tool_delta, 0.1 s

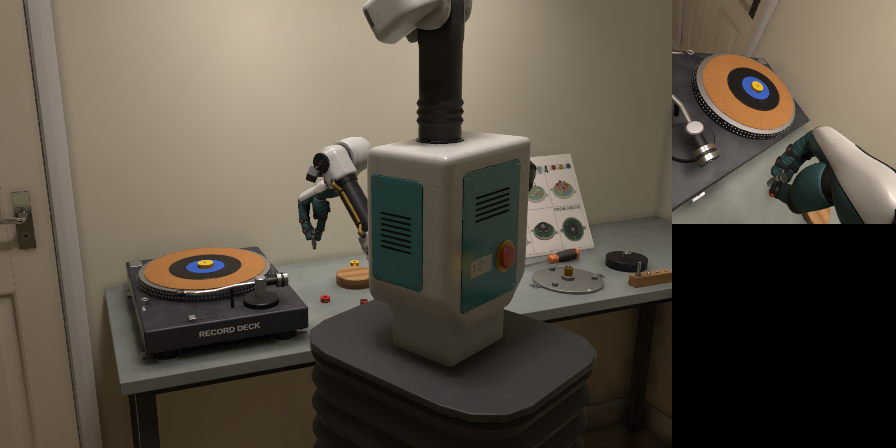R -54 504 1586, 0 100 0, -72 0 69, 3, tips 15 37 125, 24 55 126, 6 56 125, -10 42 57, -21 41 52. Base. Camera 716, 0 29 96, 100 1 0

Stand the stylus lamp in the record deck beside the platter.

R501501501500500500497t501508498i499495498m500497499r500500501l500500500 B515493563
